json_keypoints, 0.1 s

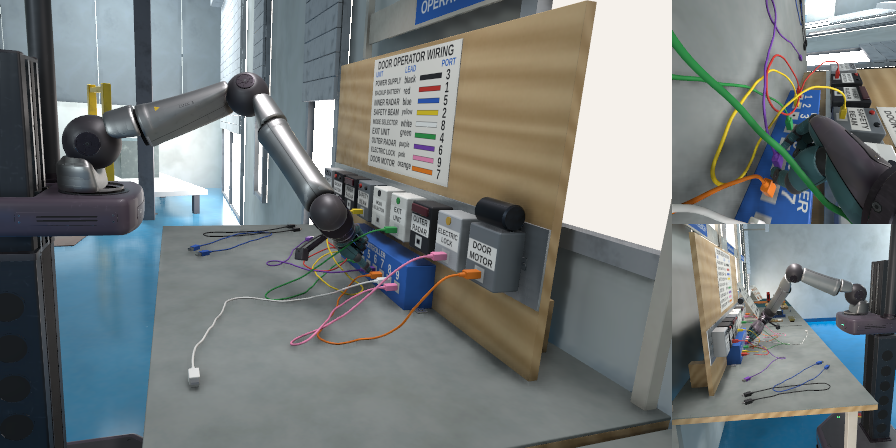R 663 -122 51, 70 1 -71, 1 100 3, 16, tips 15 25 124, 15 69 125, 7 43 72, -10 41 63, -22 40 56. Base. Camera 228 -1167 392, 32 93 -21, 95 -31 6
{"arm": {"points": [578.6, -122.9, 137.0, 662.5, -139.7, 50.9, 662.9, -103.5, 51.9], "thumb": [15.1, 25.0, 124.1], "index": [15.1, 69.2, 124.9], "middle": [6.6, 43.2, 72.3], "ring": [-10.0, 40.6, 63.3], "little": [-22.2, 40.0, 55.8]}, "base": [0.0, 0.0, 0.000]}

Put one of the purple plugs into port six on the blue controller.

{"arm": {"points": [538.2, -114.5, 169.6, 622.9, -126.0, 83.5, 621.0, -89.9, 84.4], "thumb": [15.7, 24.2, 123.5], "index": [15.0, 68.6, 124.8], "middle": [6.5, 43.4, 72.9], "ring": [-10.0, 40.3, 65.1], "little": [-21.7, 39.9, 57.5]}, "base": [0.3, 0.0, 0.000]}
